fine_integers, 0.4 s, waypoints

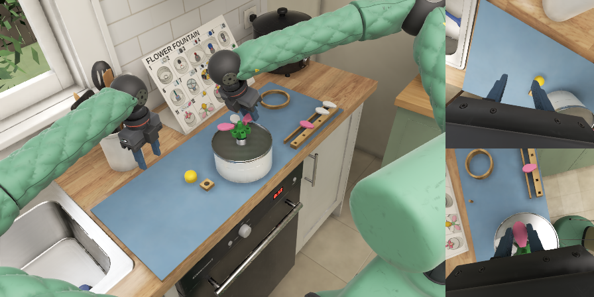R 694 -35 175, 14 -36 -92, -92 -38 1, 29. L 685 281 159, -1 0 -100, 56 -83 0, 50. Camera -57 337 799, 70 -26 -67, -42 -90 -10
69360,-3550,17520,23908,-15946,4791,2870,68536,28084,15944,-29995,-9244,74,5020

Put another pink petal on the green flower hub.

69370,-3555,16884,23906,-15954,4799,0,68533,28091,15940,-30002,-9244,76,5020
